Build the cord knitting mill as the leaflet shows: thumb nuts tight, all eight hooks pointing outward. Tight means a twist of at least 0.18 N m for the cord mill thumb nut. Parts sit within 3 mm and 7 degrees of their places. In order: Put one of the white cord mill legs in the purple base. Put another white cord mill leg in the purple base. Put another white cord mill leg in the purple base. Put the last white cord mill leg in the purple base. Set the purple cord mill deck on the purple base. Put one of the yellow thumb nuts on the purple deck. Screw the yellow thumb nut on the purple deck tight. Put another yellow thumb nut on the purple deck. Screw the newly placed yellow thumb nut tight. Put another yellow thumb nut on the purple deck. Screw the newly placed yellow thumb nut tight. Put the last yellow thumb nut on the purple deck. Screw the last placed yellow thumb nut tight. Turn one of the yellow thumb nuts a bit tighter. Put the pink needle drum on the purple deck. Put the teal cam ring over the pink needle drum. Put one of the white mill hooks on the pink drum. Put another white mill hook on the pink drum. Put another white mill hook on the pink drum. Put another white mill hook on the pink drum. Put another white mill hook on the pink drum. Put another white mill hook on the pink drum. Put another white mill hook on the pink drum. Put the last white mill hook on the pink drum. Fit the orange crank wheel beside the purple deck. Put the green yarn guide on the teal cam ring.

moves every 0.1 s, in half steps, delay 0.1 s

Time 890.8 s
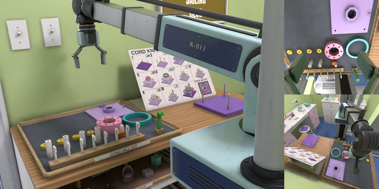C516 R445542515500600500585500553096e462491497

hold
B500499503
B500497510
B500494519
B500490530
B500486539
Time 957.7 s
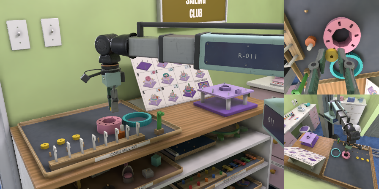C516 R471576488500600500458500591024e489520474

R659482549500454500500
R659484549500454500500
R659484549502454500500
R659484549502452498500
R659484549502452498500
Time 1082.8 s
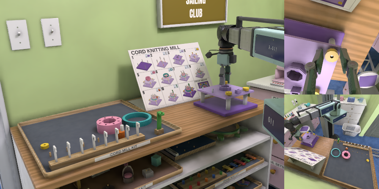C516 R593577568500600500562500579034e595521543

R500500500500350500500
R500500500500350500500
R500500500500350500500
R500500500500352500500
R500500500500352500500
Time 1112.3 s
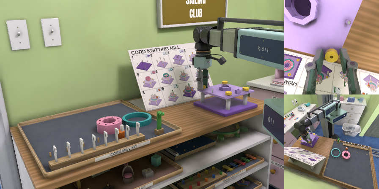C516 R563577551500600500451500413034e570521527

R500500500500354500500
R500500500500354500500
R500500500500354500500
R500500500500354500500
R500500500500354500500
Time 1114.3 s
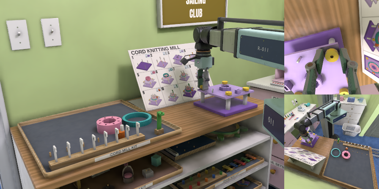C516 R563577551500600500460500592034e570521527

R500500500500354500500
R500500500500354500500
R500500500500378500500
R500500500500422500500
hold
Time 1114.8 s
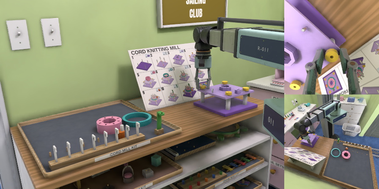C516 R563577551500600500400500508034e570521527

hold
hold
hold
R500500500500500500466
hold
hold
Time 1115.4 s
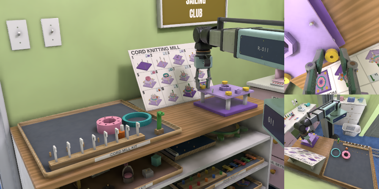C516 R563577551500600500400500499033e570521527

hold
R500500500500508500500
R500500500500546500500
R500500500500592500500
R500500500500626500500
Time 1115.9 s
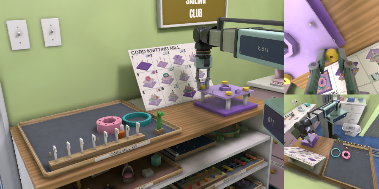C516 R563577551500600500400500505025e570521527

R500500500500640500500
R500500500500644500500
R500500500500646500500
R500500500500646500500
R500500500500646500500
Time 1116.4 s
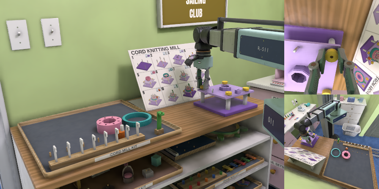C516 R563577551500600500446500584025e570521527

R500502500500646500500
R500502500500648500500
R500502500500648500500
R500502500500646500500
R500502500500646500500
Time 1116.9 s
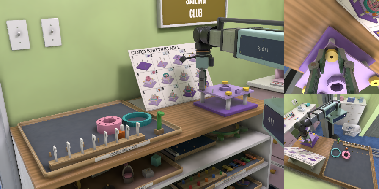C516 R563577551500600500546500589025e570521527

R500502500500646500500
R500502500500646500500
R500502498500646500500
R500502498500646500500
R500502498500646500500
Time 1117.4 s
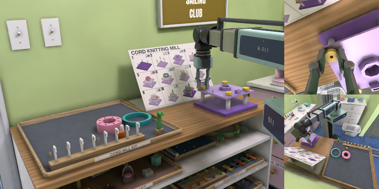C516 R563577551500600500600500506025e570521527

R500502498500646500500
R500502498500646502500
R500502498500648502500
R500502500500648502500
R500502500500646500500
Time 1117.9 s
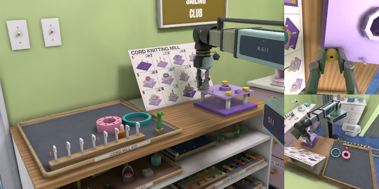C516 R563577551500600500556500417025e570521527

R500502500500646500500
R498502500500646500500
R498502500500646500500
R498502500500646500500
R500502500500640500500
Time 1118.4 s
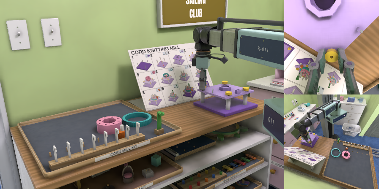C516 R563577551500600500456500410024e570521527

R500502500500600500500
R500502500500556500500
hold
hold
hold
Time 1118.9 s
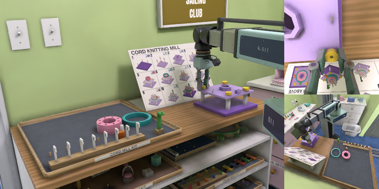C516 R563577551500600500411500455024e570521527

hold
R500502500500500500510
hold
hold
hold
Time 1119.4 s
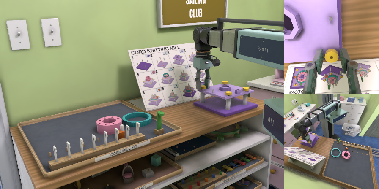C516 R563577551500600500410500456035e570521527

R500500500500474500500
R500500500500430500500
R500500500500388500500
R500500500500364500500
R500500500500356500500
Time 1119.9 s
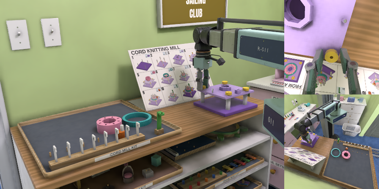C516 R563577551500600500443500418035e570521527

R500500500500354500500
R500500500500354500500
R500500500500354500500
R500500500500354500500
R500500500500354500500
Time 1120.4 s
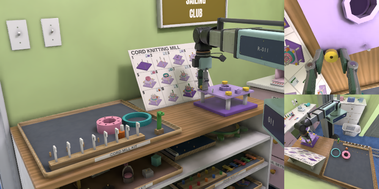C516 R563577551500600500532500405035e570521527

R500500500500354500500
R500500500500354500500
R500500500500354500500
R500500500500354500500
R500500500500354500500
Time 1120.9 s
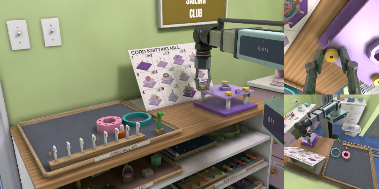C516 R563577551500600500598500480035e570521526

R500500500500354498500
R500500500500354498500
R500500500500354500500
R500500500500354500500
R500500500500354500500
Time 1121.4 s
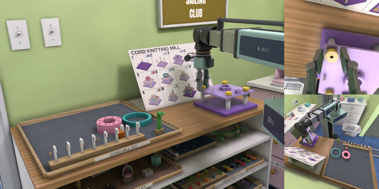C516 R563577551500600500559500581035e570521527

R500500500500354500500
R500500500500354500500
R500500500500354500500
R500500500500354500500
R500500500500354500500
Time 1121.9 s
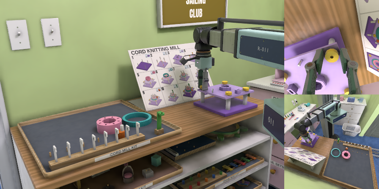C516 R563577551500600500470500595035e570521527

R500500500500354500500
R500500500500354500500
R500500500500354500500
R500500500500378500500
R500500500500422500500
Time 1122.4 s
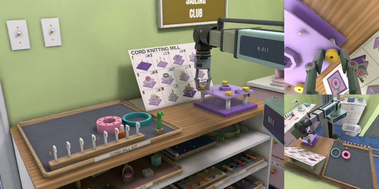C516 R563577551500600500403500523035e570521527

hold
hold
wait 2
R500500500500500500466
hold
hold
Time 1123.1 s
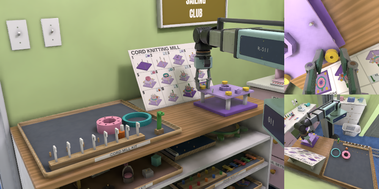C516 R563577551500600500400500499035e570521527

hold
hold
hold
R500500500500508500500
R500500500500546500500
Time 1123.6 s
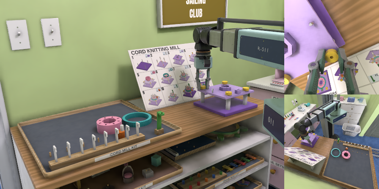C516 R563577551500600500400500500025e570521527

R500500500500590500500
R500500500500626500500
R500500500500640500500
R500500500500646500500
R500500500500646500500
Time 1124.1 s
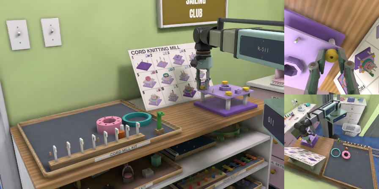C516 R563577551500600500423500564025e570521527

R500500500500646500500
R500500500500646500500
R500500500500646500500
R500500500500646500500
R500500500500646500500
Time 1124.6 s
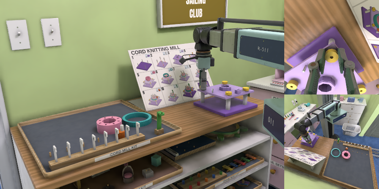C516 R563577551500600500516500599025e570521527

R500500500500646500500
R500500500500648500500
R500500500500648500500
R500500498500646500500
R500500498500646500500
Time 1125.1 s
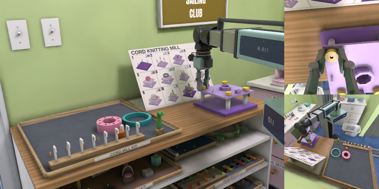C516 R563577551500600500597500526025e570521527

R500500498500646500500
R500500498500646500500
R500500498500646500500
R500500498500646500500
R500500498500646500500
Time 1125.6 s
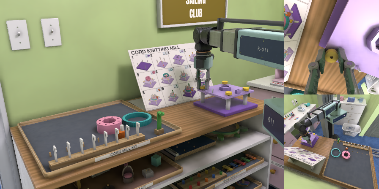C516 R563578551500600500578500438025e570521527

R500500498500646500500
R498500498500646500500
R498500500500648500500
R498500500500648502500
R498500500500646502500
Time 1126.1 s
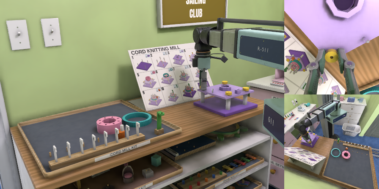C516 R563578551500600500486500401025e570522527

R498500500500646502500
R498500500500638500500
R498500500500600500500
R498500500500556500500
hold
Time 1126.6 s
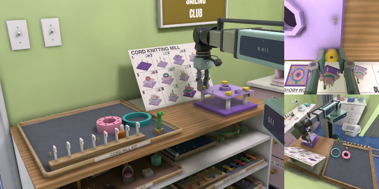C516 R563578551500600500412500453025e570522527

hold
hold
hold
R500500500500500500510
R500500500500498500509
hold
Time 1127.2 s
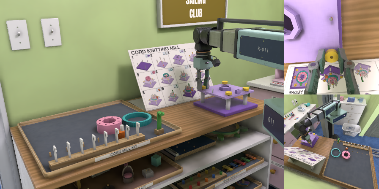C516 R563578551500600500410500456034e570522527

hold
R500500500500474500500
R500500500500430500500
R500500500500388500500
R500500500500364500500
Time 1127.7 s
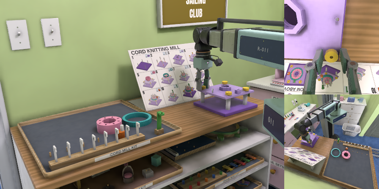C516 R563578551500600500428500430034e570522527

R500500500500354500500
R500500500500352500500
R500500500500350500500
R500500500500352500500
R500500500500352500500
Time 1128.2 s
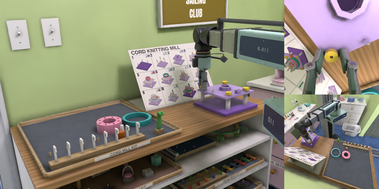C516 R563578551500600500524500403034e570522527

R500500500500352500500
R500500500500350500500
R500500500500350500500
R500500500500350500500
R500500500500352500500
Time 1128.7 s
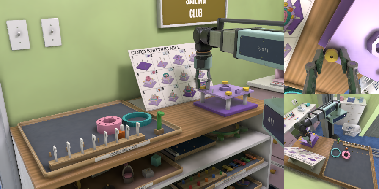C516 R563578551500600500597500474034e570522526

R500500500500352500500
R500500500500352498500
R500500500500352498500
R500500500500350498500
R500500500500350500500
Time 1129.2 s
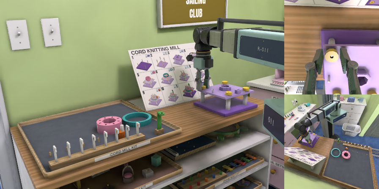C516 R563578551500600500578500563034e570522527

R500500500500350500500
R500500500500352500500
R500500500500352500500
R500500500500352500500
R500500500500352500500
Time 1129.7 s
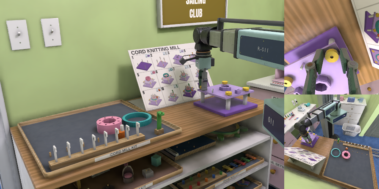C516 R563578551500600500483500598034e570522527

R500500500500350500500
R500500500500350500500
R500500500500350500500
R500500500500352500500
R500500500500378500500
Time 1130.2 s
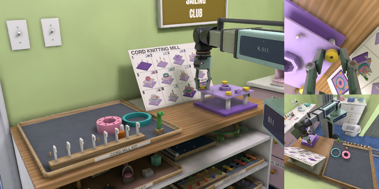C516 R563578551500600500405500533034e570522527

R500500500500422500500
hold
hold
hold
hold
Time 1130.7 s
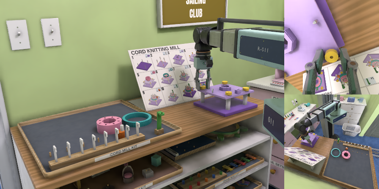C516 R563578551500600500401500488034e570522527

R500500500500500500466
hold
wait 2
R500502500
R500506500
R500510500500508500500
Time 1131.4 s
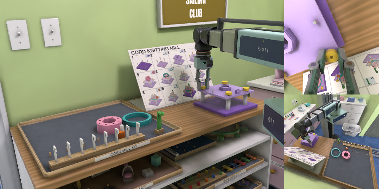C516 R563578551500600500401500488025e570522527

R500510500500548500500
R500510500500596500500
R500510500500632500500
R500510500500648500500
R500510500500652500500
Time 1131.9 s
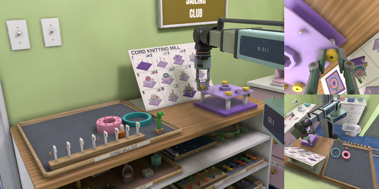C516 R563578551500600500408500539024e570522527

R500510500500654500500
R500510500500654500500
R500510500500654500500
R500510500498654500500
R500510500498654500500
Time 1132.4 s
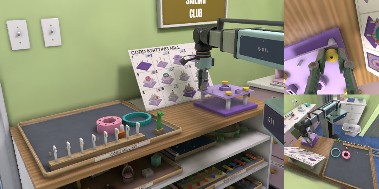C516 R563578551500600501491499600024e570522527

R500510500498654500500
R500510500500652500500
R500510500500646500500
R500510500500638500500
R500510500500630500500
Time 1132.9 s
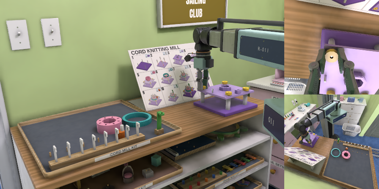C516 R563578551500600500587500549024e570522527

R500510500500624500500
R500510500500618500500
R500510500500612500500
R500510500500604500500
R500508500500596500500
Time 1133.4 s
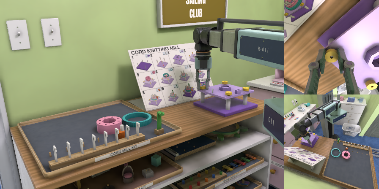C516 R563578551500600500596500471024e570522527

R500508500500588500500
R500508500500582500500
R500508500500574500500
R500508500500566500500
R500508500500558500500
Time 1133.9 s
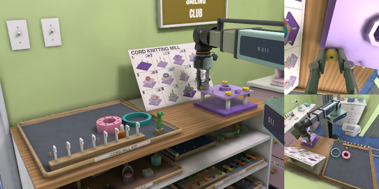C516 R563578551500600500570500428024e570522527

R500508500500550500500
R500508500500534500500
hold
hold
hold
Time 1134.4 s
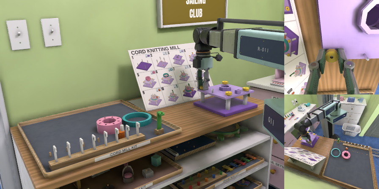C516 R563578551500600500550500413024e570522527

hold
R500508500500520500500
R500508500500536500500
R500508500500546500500
R500508500500546500500
R500508500500542500500
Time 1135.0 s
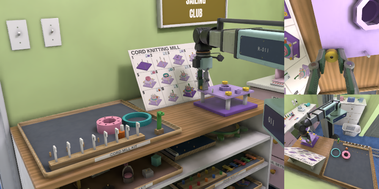C516 R563578551500600500538500407025e570522527

R500508500500536500500
R500508500500526500500
hold
hold
hold
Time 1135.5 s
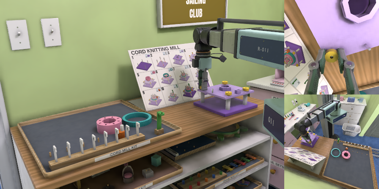C516 R563578551500600500518500402025e570522527

hold
R500504500500504500512
R500500500
hold
hold
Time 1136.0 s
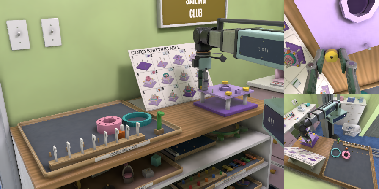C516 R563578551500600500516500401037e570522527

hold
R500496500
R500478500
R502458500500498500500
R513436506500484500500
R527426516500464500500
